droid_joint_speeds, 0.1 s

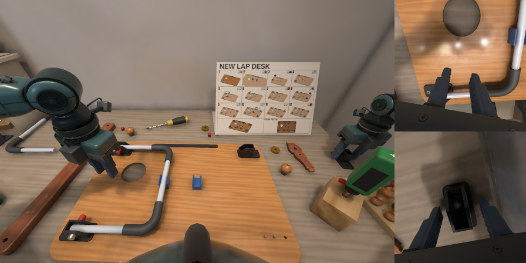R joints 74 66 -77 63 85 -86 2, 489 -538 24, 0 0 -100, -9 -100 0, 55. L joints 113 61 -105 128 102 -88 -133, 346 226 133, -1 0 -100, -32 -95 1, 28. Torso joints 255. Base. Head 0 40. Camera 114 0 452, 77 0 -64, 0 -100 0

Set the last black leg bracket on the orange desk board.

[0.00, 0.00, 0.00, 0.00, 0.00, 0.00, 0.00, 0.86, 0.00, 0.00, 0.00, 0.00, 0.00, 0.00, 0.00, 0.74, 0.000, 0.000, 0.000, 0.00, 0.00, 0.00]
